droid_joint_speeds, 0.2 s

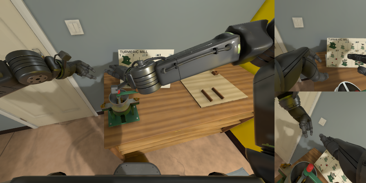R joints 119 22 -107 128 45 -55 109, 438 88 307, 19 35 -92, 86 39 33, 24, tips 51 84 64, 21 117 84, 3 123 92, -14 113 90, -34 93 81. L joints 100 79 -88 134 66 -55 99, 484 202 321, 22 -61 -76, -94 -34 0, 24, tips 13 -14 105, 12 -64 106, 5 -36 62, -8 -34 55, -18 -34 49. Torso joints 730. Base. Head 0 49. Camera 137 1 598, 66 0 -76, 0 -100 0

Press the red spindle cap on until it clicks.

[0.00, 0.00, 0.00, 0.00, 0.00, 0.00, 0.00, 0.79, 0.004, -0.041, 0.035, -0.031, -0.102, 0.082, -0.001, -0.090, 0.054, 0.001, -0.036, 0.023, 0.001, -0.007, 0.007, 0.00, 0.00, 0.00, 0.00, 0.00, 0.00, 0.00, 0.70, 0.000, 0.000, 0.000, 0.000, 0.000, 0.000, 0.000, 0.000, 0.000, 0.000, 0.000, 0.000, 0.000, 0.000, 0.000, 0.000, 0.000, 0.000, 0.00, 0.00, 0.00]
